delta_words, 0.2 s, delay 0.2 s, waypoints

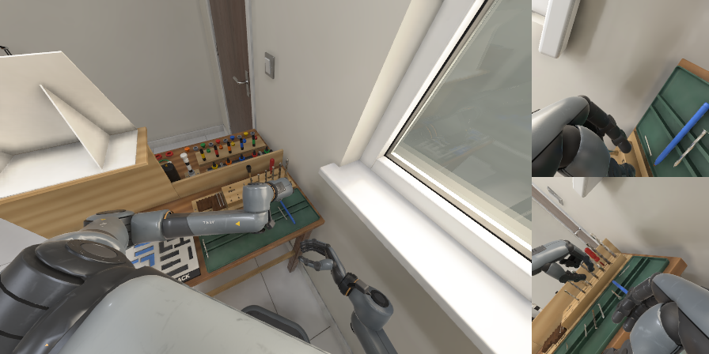R 126 607 209, -95 18 26, 29 16 94, 30, tips 17 23 123, 26 70 125, 6 70 124, -15 70 121. L 51 558 408, -12 88 46, -88 13 -46, 3, tips 17 -32 123, 25 -61 125, 6 -44 75, -13 -40 67. Base. Head 20 48. Camera 664, 0 74 67, 100 0 0

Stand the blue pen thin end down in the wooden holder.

R right 0 tipaway 0 open 1t500500500i500500500m500500500r500501500 L right 36 down 46 near 10 tipnear 11 ccw 11 tipleft 5 close 1t500500501i500501499m500500499r500500500 B500500500 E499500
